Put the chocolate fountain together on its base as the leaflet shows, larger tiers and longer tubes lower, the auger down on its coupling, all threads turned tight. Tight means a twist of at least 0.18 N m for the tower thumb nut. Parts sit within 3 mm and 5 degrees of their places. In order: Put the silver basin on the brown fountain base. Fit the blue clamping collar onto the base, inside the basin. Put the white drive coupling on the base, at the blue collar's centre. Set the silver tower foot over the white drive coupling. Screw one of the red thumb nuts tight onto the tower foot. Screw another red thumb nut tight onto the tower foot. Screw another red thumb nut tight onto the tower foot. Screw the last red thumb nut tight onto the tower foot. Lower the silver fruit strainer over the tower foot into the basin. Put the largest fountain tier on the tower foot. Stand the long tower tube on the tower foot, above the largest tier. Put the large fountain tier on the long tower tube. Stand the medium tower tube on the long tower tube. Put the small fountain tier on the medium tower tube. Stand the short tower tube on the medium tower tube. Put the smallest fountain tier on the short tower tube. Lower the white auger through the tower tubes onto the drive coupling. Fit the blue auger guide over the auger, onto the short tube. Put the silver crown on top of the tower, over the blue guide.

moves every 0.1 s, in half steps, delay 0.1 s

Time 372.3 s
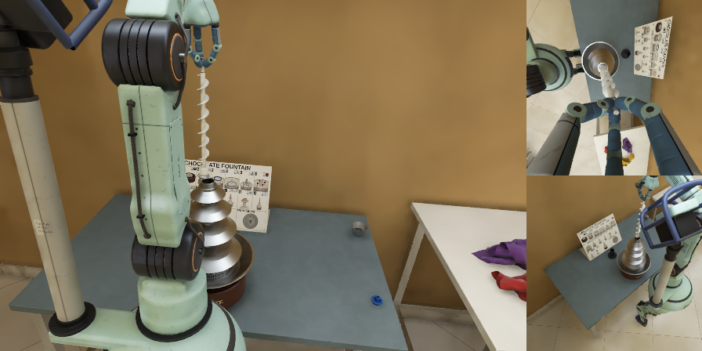C528 R463534462498599517564488576002t500492645i508505646m492505646e458519379

R500506500
hold
hold
hold
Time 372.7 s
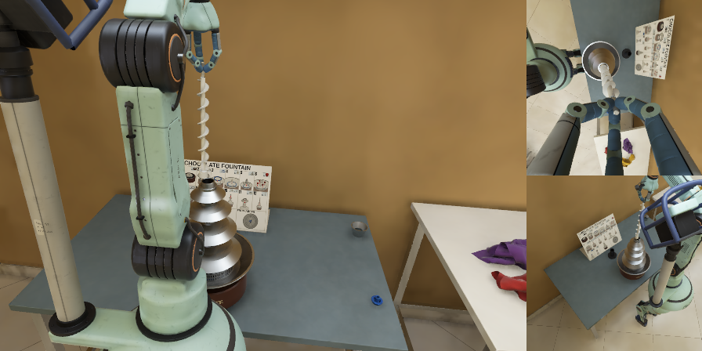C528 R463536462498599516564488576002t500492645i508505646m492505646e458519378

hold
R501500501
R503502500
R503502500
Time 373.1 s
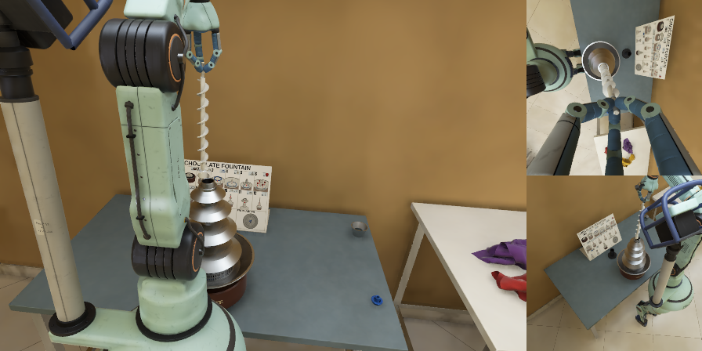C528 R463536463498599516564488576002t500492645i508505646m492505646e458519378

R504502499
hold
R503502500
R503502500
